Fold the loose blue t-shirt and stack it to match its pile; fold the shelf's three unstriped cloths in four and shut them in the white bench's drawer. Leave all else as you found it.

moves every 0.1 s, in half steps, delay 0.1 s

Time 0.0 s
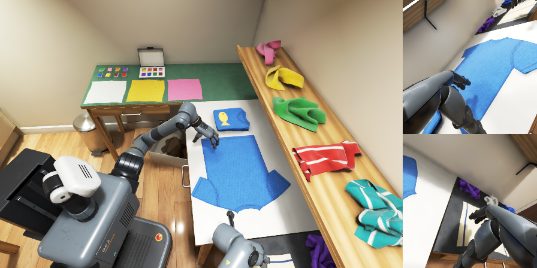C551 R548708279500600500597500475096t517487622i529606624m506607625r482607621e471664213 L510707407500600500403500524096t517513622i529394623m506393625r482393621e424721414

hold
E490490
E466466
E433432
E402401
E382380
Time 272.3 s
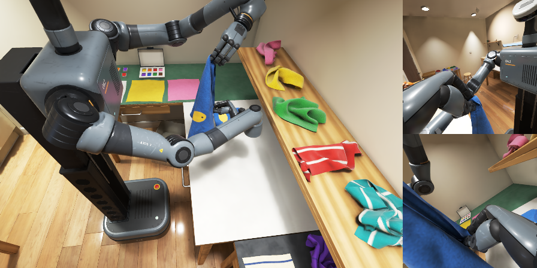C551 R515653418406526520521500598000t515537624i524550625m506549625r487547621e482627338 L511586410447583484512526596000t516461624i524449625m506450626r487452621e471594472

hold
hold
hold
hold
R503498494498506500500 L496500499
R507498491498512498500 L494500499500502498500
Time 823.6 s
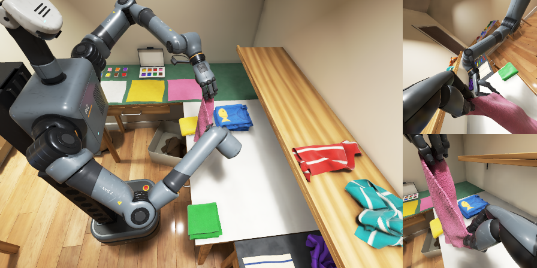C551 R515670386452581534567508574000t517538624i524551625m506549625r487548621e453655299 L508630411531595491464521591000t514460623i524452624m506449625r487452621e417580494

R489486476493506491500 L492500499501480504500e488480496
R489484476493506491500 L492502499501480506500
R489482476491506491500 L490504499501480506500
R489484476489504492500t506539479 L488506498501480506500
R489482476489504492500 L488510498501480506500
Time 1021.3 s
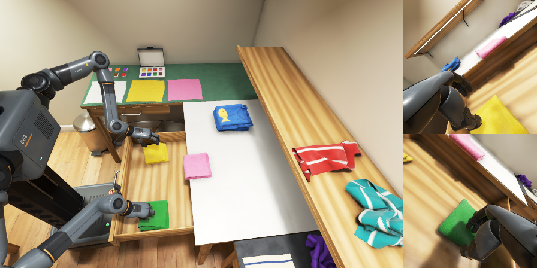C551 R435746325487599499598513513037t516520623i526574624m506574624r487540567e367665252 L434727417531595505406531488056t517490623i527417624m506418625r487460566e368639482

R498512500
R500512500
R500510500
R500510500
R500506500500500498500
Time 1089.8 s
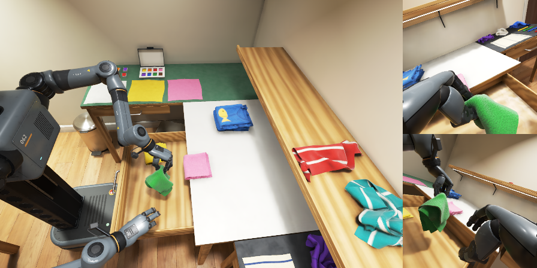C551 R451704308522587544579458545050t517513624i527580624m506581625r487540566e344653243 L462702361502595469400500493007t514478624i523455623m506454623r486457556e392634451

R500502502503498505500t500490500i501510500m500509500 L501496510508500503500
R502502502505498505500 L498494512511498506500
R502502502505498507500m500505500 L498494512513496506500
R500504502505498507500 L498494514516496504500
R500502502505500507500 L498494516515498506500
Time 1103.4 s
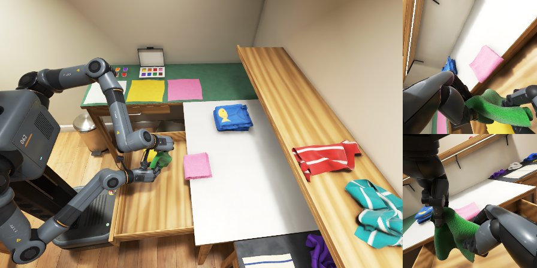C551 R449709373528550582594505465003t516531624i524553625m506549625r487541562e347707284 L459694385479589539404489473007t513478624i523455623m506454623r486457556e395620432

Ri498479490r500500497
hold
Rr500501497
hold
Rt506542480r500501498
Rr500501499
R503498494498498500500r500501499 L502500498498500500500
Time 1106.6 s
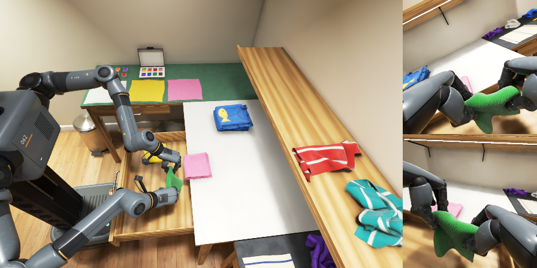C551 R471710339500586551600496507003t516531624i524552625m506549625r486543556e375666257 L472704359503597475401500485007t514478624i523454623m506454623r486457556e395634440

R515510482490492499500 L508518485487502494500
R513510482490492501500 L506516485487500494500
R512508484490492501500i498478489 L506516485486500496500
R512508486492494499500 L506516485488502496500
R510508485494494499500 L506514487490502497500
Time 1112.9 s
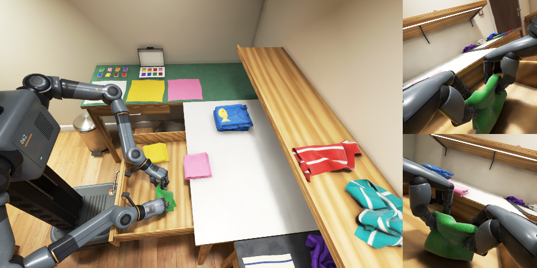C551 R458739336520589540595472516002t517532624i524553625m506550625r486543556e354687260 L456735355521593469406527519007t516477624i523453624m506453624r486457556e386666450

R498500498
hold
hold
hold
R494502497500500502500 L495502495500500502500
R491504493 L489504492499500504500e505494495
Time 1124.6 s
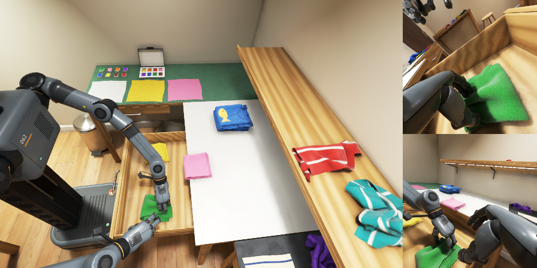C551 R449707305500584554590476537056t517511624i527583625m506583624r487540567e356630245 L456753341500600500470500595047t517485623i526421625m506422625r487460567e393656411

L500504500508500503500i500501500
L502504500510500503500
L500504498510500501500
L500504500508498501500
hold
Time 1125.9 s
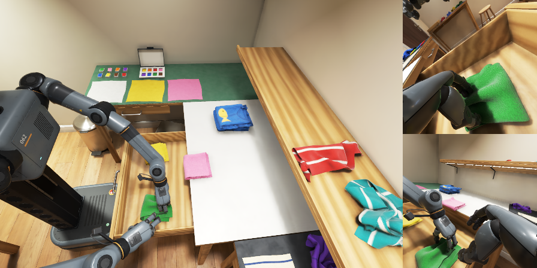C551 R449707305500584554590476537056t517511624i527583625m506583624r487540567e356630245 L456753341498600508469492595056t517490624i527418625m506417625r487460567e392656406

Lt500515500i502478498m500475498
L499504496t500507500i502481497m500481498
Li501488497m500489498
L500502498t500498500i501494498m500496499
L500502498i500499500m500501500
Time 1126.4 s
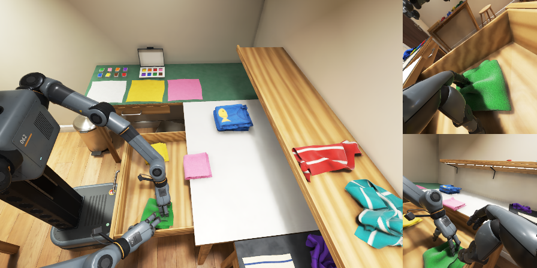C551 R449707305500584554590476537056t517511624i527583625m506583624r487540567e356630245 L456753341498600508469492595096t517507624i530389622m506388622r487460567e392657405

L501502496i500503501m500505501
L500502498500502500500i499505502m500507502
L498502498i500505501m500508502
Lm500508502
L500502498i500502500m500508502
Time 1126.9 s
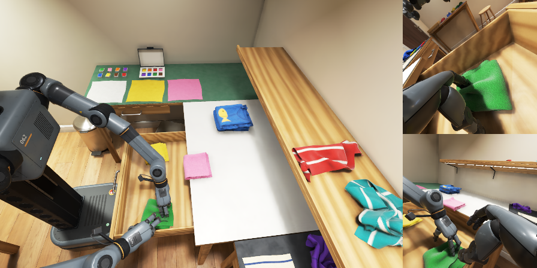C551 R449707305500584554590476537056t517511624i527583625m506583624r487540567e356630245 L456753339498600507470493595095t517506623i529396624m506394623r487460567e391658405

Li500501499m500507501
L500504500i500500498m500506501
Lm500505501
Li500501497m500504501
L498502502
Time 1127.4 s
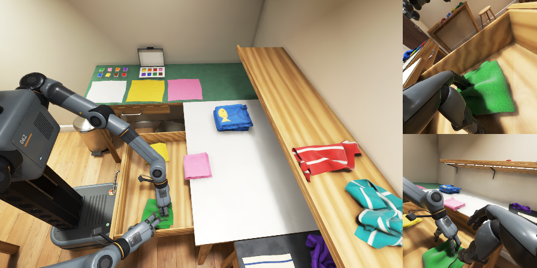C551 R449707305500584554590476537056t517511624i527583625m506583624r487540567e356630245 L457753339498600507470493595090t517506623i529398623m506400625r487460567e391660404

Li500501500
Li500501501
hold
Li500502501
L500498500500500500500i500502502m500501500
L500492502
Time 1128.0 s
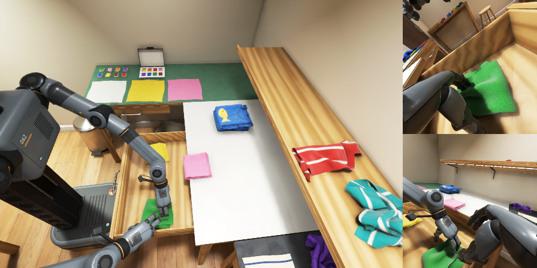C551 R449707305500584554590476537056t517511624i527583625m506583624r487540567e356630245 L457752339498600507470493595089t517506623i529399623m506401625r487460567e391659404

L499486504500500502500
L499480504498500502500
L498476502496500499500m500499499e513474520
L500476502e509480521
L500478500498498500500i500499500m500498500
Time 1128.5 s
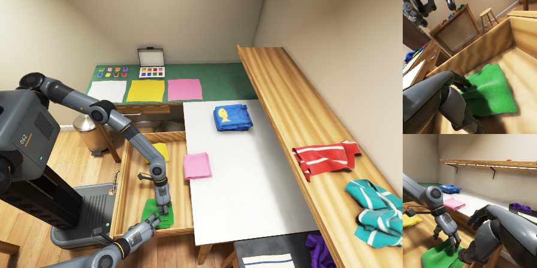C551 R449707305500584554590476537056t517511624i527583625m506583624r487540567e356630245 L456748339498600505470495595089t517506623i528401625m506402625r487460567e394653409

L500486500
hold
hold
hold
L498500500
Lt500496500i500502500m500502500
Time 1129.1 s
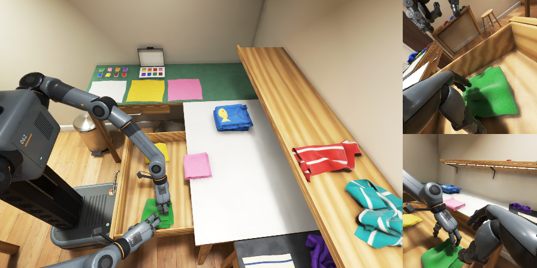C551 R449707305500584554590476537056t517511624i527583625m506583624r487540567e356630245 L456745339498600504469495595090t517506623i528400625m506400625r487460567e394651409

L500498498498500500500t500490500i499508500m500508500
L501496496t500487500i499511500m500511500
L501494494498502500500t500488500i499511500m500512500e500508502
L501494492496502499500t500487500i499511500m500512500e499512506
L501494492t500494500i499511500m500512500e497508504
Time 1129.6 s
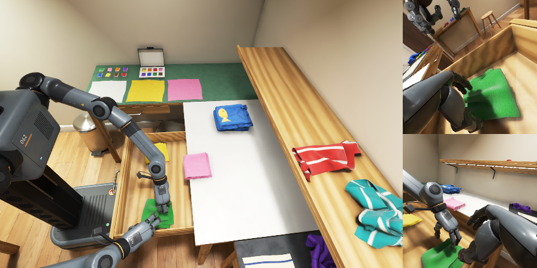C551 R449707305500584554590476537056t517511624i527583625m506583624r487540567e356630245 L456744338498600502470497595060t517491623i527414625m506414625r487460567e394652410

L503492492498500498500t500495500i500504500m500505500e500504502
L501492492498500498500t500497500i500504500m500504500e500504502
L501494492496500499500t501492499i500504499m500504499r500500499
L501496494t500499500i500502500m500502500
L501496494498500500500t500493499i500504499m500504499
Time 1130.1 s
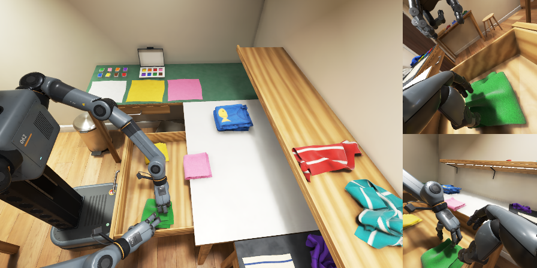C551 R449707305500584554590476537056t517511624i527583625m506583624r487540567e356630245 L457743335499600500470500595043t517482623i526422624m506423624r487460566e394654410

Lt500502500i500499500m500499500
Lr500500501
hold
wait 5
L498500500
hold
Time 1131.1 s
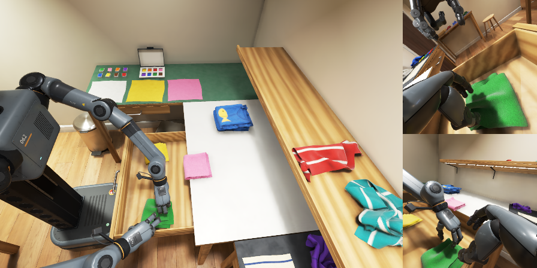C551 R449707305500584554590476537056t517511624i527583625m506583624r487540567e356630245 L457742335500600500470500595046t517484623i526422624m506422624r487460567e394653410

hold
hold
L500504500
L500510500
L498516500
L498518498498500498500e494528501
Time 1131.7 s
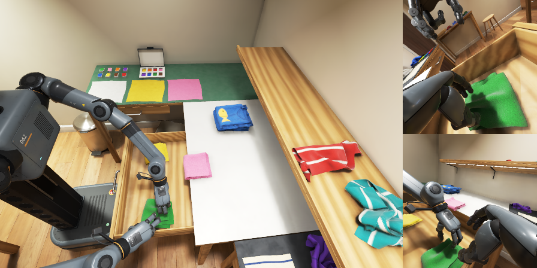C551 R449707305500584554590476537056t517511624i527583625m506583624r487540567e356630245 L457744335500600500470500595046t517484623i526422624m506422624r487460567e393656410

L500520498
L502520500
L500520500
L500520500
L500516498e484532488
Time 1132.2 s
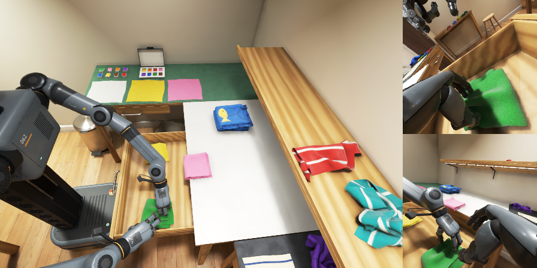C551 R449707305500584554590476537056t517511624i527583625m506583624r487540567e356630245 L457749335501600499470501595046t517484623i526422624m506422624r487460567e390664408

L500512498498500500500
hold
hold
hold
L500502500
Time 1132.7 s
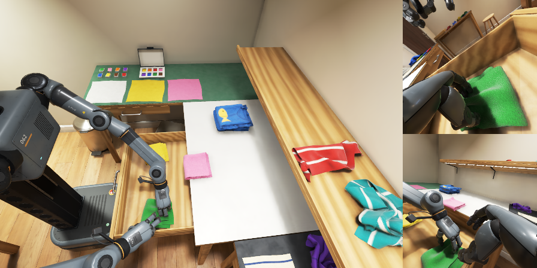C551 R449707305500584554590476537056t517511624i527583625m506583624r487540567e356630245 L457751334501600498470502595046t517484623i526422624m506422624r487460567e388667406

hold
L500502500
L500502500
L498504500
L500504502
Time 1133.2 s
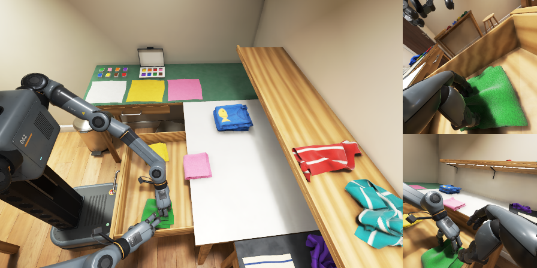C551 R449707305500584554590476537056t517511624i527583625m506583624r487540567e356630245 L457752334501600498470502595046t517484623i526422624m506422624r487460567e387668406

hold
L500504500
Lt499500501
Li500501500
L500502500
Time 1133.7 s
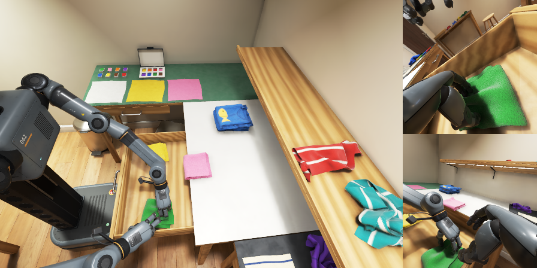C551 R449707305500584554590476537056t517511624i527583625m506583624r487540567e356630245 L457753334501600498470502595046t517484624i526422624m506422624r487460567e387670405

hold
Lt500501500m500500501
Li500500501
hold
L500502500502500500500
L500504500504500501500
L500504500504500501500
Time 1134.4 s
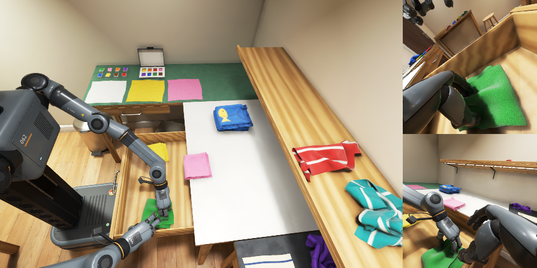C551 R449707305500584554590476537056t517511624i527583625m506583624r487540567e356630245 L457753334500600499470501595045t517485624i526423625m506422625r487460567e385671403

Lm500499500
Li500499500
L500506502i500499499
Lm500499500
hold
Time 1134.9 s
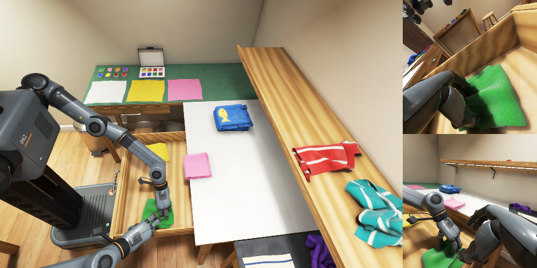C551 R449707305500584554590476537056t517511624i527583625m506583624r487540567e356630245 L457753334500600500470500595046t517485624i526422625m506422625r487460567e384673401

hold
L500504502t500506500i501494500m500493500
L497504504t500514499i501486500m500486499
L497504506t500521498i502479499m500478498
L497502508t500521498i502480499m500479499
L497502506t500513499i501485498m500484499
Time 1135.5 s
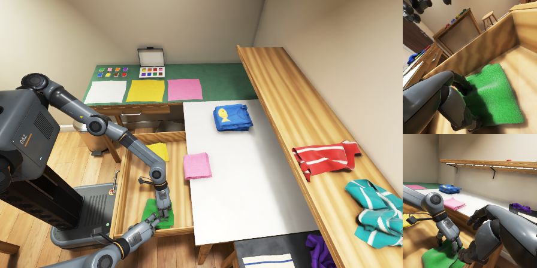C551 R449707305500584554590476537056t517511624i527583625m506583624r487540567e356630245 L457753335500600500470500595077t517500623i528407624m506406623r487460567e387669405

L497504506t500500501
L497504506t500494501i500497499m500498500
L497502506i500501500m500501501
L497502506i500503501m500504501
L497504508i499505501m500506501
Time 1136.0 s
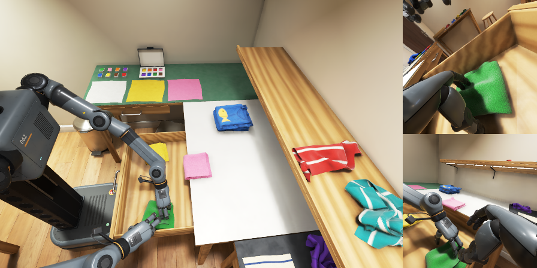C551 R449707305500584554590476537056t517511624i527583625m506583624r487540567e356630245 L457754337501600500470501595089t517502623i529397623m506396623r487460567e388668408

L497504508i499507502m500508501
L497502508i499508502m500508501
L497504508i499507502m500508502
Li499506501m500507501
Li499506501
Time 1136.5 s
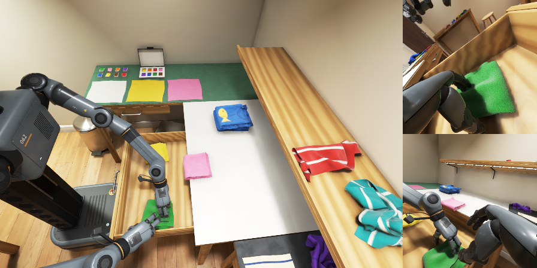C551 R449707305500584554590476537056t517511624i527583625m506583624r487540567e356630245 L456754338501600499470501595081t517501623i528403625m506403625r487460567e389666410

Lm500505500
hold
hold
L500496502500500500500
L499490504502498500500i500503500m500502501
L499486504i500502500
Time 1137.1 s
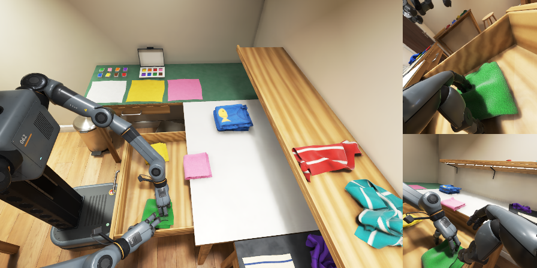C551 R449707305500584554590476537056t517511624i527583625m506583624r487540567e356630245 L456753338501600499469502595077t517502623i528407625m506408625r487460567e391664411

L500480502500498502500e508482515
L498474502i500499500m500499500e510480518
L499472504500496500500i500498499m500498499e513472520
L499470506498490500500i500497499m500497499
L497468508494482501500i500498500
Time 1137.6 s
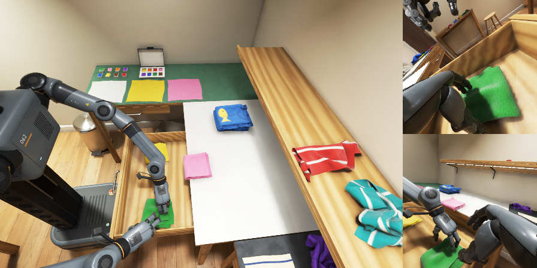C551 R449707305500584554590476537056t517511624i527583625m506583624r487540567e356630245 L456747339500600499466501594078t517502623i528407625m506407625r487460567e394657417

L496466514490476501500
L489468521488472502500
L486466528488470502500
L481466532490470503500
L479468535490472503500
